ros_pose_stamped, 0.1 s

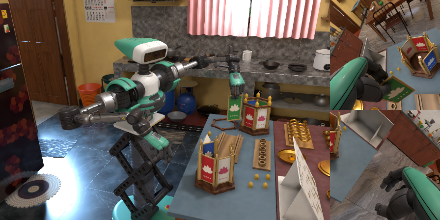R 397 -400 331, 0 0 -100, 96 26 0, 34, tips 15 22 124, 24 71 125, 6 71 125, -10 40 66, -21 39 60. L 471 236 417, 2 -2 -100, -60 80 -2, 0, tips 16 -44 123, 22 -59 124, 4 -57 123, -10 -40 66, -22 -39 59. Base. Camera 1003 -1281 1031, -50 76 -40, 84 54 -2
right_pose: {position: {x: 0.3969, y: -0.4005, z: 0.3311}, orientation: {x: -0.607, y: -0.795, z: 0.002, w: 0.000}}
right_gripper: {position: 0.0340}
right_thumb: {thumb_x: 0.0154, thumb_y: 0.0222, thumb_z: 0.1241}
right_index: {index_x: 0.0236, index_y: 0.0709, index_z: 0.1253}
right_middle: {middle_x: 0.0062, middle_y: 0.0715, middle_z: 0.1254}
right_ring: {ring_x: -0.0099, ring_y: 0.0401, ring_z: 0.0662}
right_little: {little_x: -0.0212, little_y: 0.0391, little_z: 0.0598}
left_pose: {position: {x: 0.4706, y: 0.2358, z: 0.4172}, orientation: {x: -0.316, y: 0.949, z: -0.011, w: 0.006}}
left_gripper: {position: 0.0000}
left_thumb: {thumb_x: 0.0162, thumb_y: -0.0435, thumb_z: 0.1232}
left_index: {index_x: 0.0216, index_y: -0.0585, index_z: 0.1245}
left_middle: {middle_x: 0.0037, middle_y: -0.0573, middle_z: 0.1232}
left_ring: {ring_x: -0.0096, ring_y: -0.0403, ring_z: 0.0656}
left_little: {little_x: -0.0215, little_y: -0.0391, little_z: 0.0593}
base: {forward: 0.0000, left: 0.0000, turn_left: 0.000}

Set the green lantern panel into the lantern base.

right_pose: {position: {x: 0.3966, y: -0.4004, z: 0.3310}, orientation: {x: -0.607, y: -0.795, z: 0.002, w: 0.001}}
right_gripper: {position: 0.0347}
right_thumb: {thumb_x: 0.0154, thumb_y: 0.0221, thumb_z: 0.1241}
right_index: {index_x: 0.0236, index_y: 0.0708, index_z: 0.1253}
right_ring: {ring_x: -0.0099, ring_y: 0.0400, ring_z: 0.0664}
right_little: {little_x: -0.0205, little_y: 0.0390, little_z: 0.0592}
left_pose: {position: {x: 0.4747, y: 0.1900, z: 0.4408}, orientation: {x: -0.240, y: 0.971, z: -0.013, w: 0.001}}
left_thumb: {thumb_x: 0.0164, thumb_y: -0.0530, thumb_z: 0.1195}
left_index: {index_x: 0.0209, index_y: -0.0540, index_z: 0.1230}
left_middle: {middle_x: 0.0040, middle_y: -0.0537, middle_z: 0.1215}
left_ring: {ring_x: -0.0096, ring_y: -0.0408, ring_z: 0.0659}
left_little: {little_x: -0.0213, little_y: -0.0386, little_z: 0.0591}
base: {forward: 0.0001, left: 0.0002, turn_left: 0.000}
